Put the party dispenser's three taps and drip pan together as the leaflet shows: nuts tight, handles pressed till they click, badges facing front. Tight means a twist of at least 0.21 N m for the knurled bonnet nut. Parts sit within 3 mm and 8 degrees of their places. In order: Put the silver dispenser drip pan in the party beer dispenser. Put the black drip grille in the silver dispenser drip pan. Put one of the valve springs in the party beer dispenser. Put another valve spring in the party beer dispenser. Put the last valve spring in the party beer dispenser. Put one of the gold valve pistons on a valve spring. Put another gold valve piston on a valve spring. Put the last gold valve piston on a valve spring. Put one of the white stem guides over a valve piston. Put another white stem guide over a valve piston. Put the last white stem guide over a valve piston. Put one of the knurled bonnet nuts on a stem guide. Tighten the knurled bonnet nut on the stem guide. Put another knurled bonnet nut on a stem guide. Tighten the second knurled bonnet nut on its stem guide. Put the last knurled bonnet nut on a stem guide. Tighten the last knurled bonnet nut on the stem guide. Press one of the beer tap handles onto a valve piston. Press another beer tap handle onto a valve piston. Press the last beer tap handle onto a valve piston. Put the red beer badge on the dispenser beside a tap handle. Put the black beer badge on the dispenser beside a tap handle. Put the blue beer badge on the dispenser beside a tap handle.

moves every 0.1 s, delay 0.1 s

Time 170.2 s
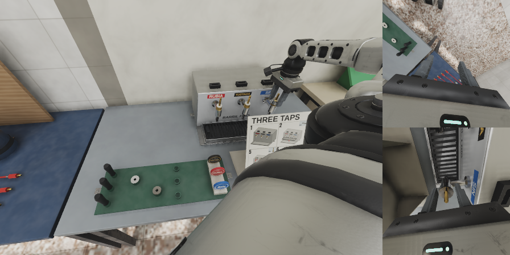C547 R592608381500600500464500593041e600533312 L394555222500600500426500432061e395527154 E458547

R499499501500446500500
R500500500499446500500
R500500500500446500500
R500500500500446500500
R500500500500446500500
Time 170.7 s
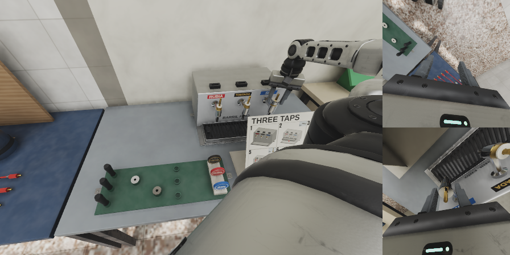C547 R591608381500600500402500519041e600534312 L394555222500600500426500432061e395527154 E458547

R500500500500446500500
R500500500500446500500
R500500500500446500500
R500500500500446500500
R500500500500446500500
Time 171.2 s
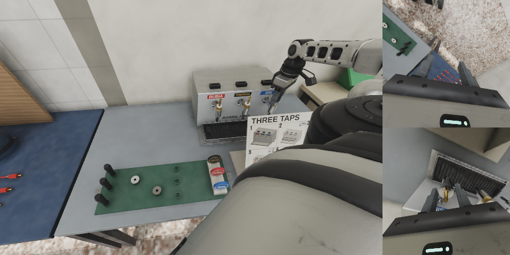C547 R591608381500600500432500426041e600534312 L394555222500600500426500432061e395528154 E458547

R500500500500446500500e502503499
R500500500500446500500 Le501498499
R500499500500446500500
R500499500500446500500
R500500500500446500500
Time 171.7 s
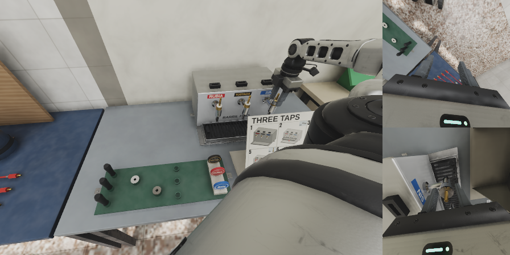C547 R591608381500600500527500404041e600534312 L394555222500600500426500432061e395527154 E458547

R500500501500446500500
R500500501500446500500
R500500500500446500500
R500500500500458500500
R500500500500479500500
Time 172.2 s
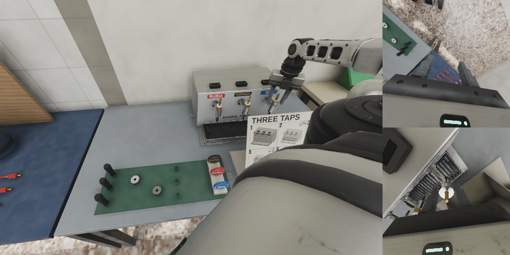C547 R591608382500600500595500470041e599534313 L394555222500600500426500432061e395527154 E458547

hold
hold
R500500500500501500460
hold
hold
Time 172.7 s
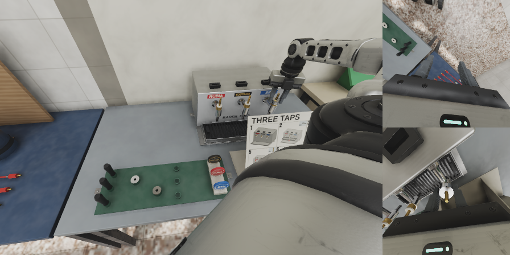C547 R592608382500600500598500480031e599534313 L394555222500600500426500432061e395527154 E458547

hold
R500500500500503500500
R500500500500522500500
R500501500500543500500
R500501500500552500500e501503499 Le499500500
R500501500500554500500
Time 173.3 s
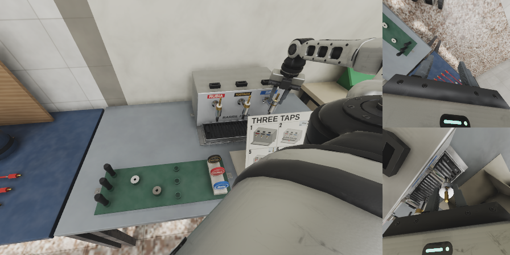C547 R592608382500600500586500449031e599534313 L394555222500600500426500432061e395527154 E458547

R499501500500554500500
R499501500500554500500
R499501500500554500500
R499501501500554500500
R499501501500554500500
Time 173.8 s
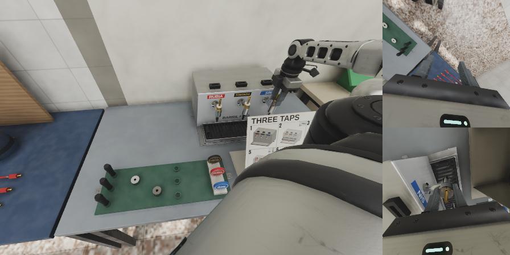C547 R592608381500600500503500400031e600535312 L394556222500600500426500432061e395527154 E458547

R499501501500554499500
R499501501500554499500
R499501501500554500500
R499501501501555500500
R500501502501555500500
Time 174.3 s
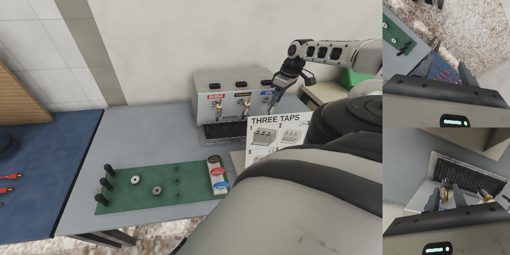C547 R592608381500600499417500445031e599534313 L394555222500600500426500432061e395527154 E458547

R500501502500554500500e501502500
R500501502500554499500
R500501502501554499500
R500501502501554499500
R500501501500554500500
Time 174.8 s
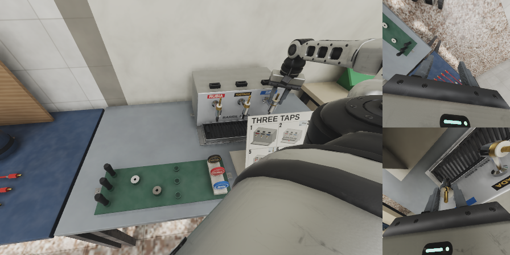C547 R591608381500600500409500542031e600534313 L394555222500600500426500432061e395527155 E458547

R500501501500554500500
R501501501500554499500
R501501501500554500500
R501501501500554500500
R501501501500555499500e501502500
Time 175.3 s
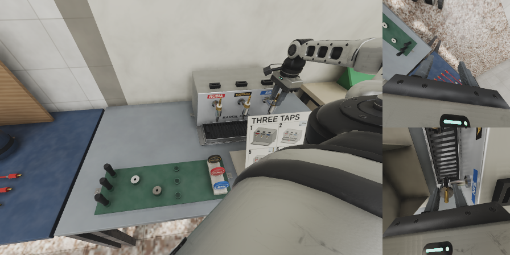C547 R591608381500600500488500599031e600534313 L394555222500600500426500432061e395527155 E458547

R501501501500555499500
R501501501500554500500
R501501500500554500500
R501501500500550500500
R500501500500532500500
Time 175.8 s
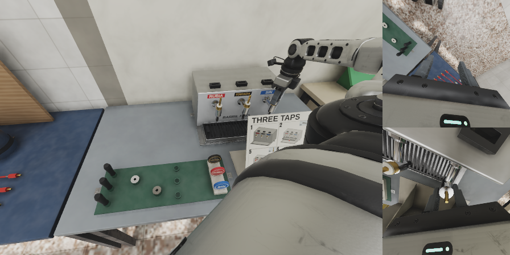C547 R591608382500600500578500562031e599533313 L394555222500600500426500432061e395527155 E458547

hold
hold
hold
R500500500500500500510
hold
